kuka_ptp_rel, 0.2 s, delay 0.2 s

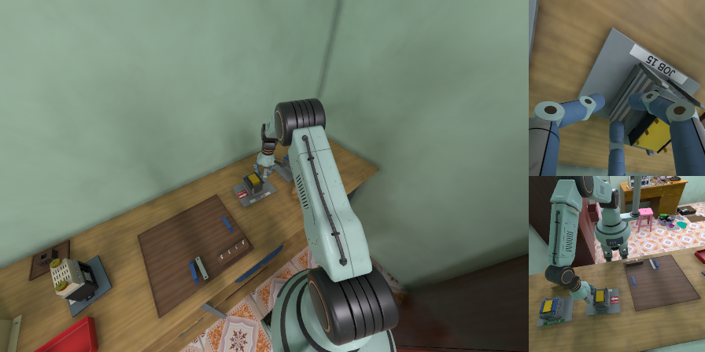R joints 23 51 77 12 50 -116, 555 -201 88, 1 14 -99, 8 99 14, 32, tips 0 -24 146, 21 11 146, -21 12 147. Torso joints 316. Base. Camera 34 164 768, 55 -39 -73, -58 -82 0

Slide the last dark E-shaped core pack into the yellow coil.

GRIP(32.8)
